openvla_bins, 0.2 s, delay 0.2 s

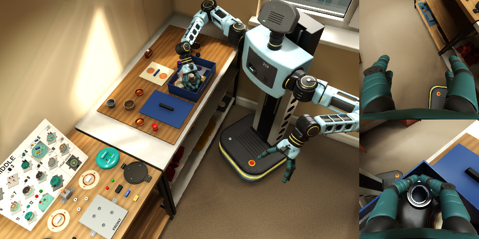R 82 -186 1629, 28 94 18, -94 31 -13, 0, tips 19 -8 131, 19 8 131, -19 34 132, -19 -31 131. L 386 195 1179, -43 78 46, -61 -62 49, 112, tips 19 66 131, 19 -66 131, -19 -66 131, -19 66 131. Base. Camera 1316, -7 -57 -82

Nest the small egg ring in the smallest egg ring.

128 131 133 128 128 128 0 128 128 128 128 128 128 128 128 128 128 128 128 128 128 128 128 128 128 255 128 128 128 128 128 128 128 128 128 128 128 128 128 128 128
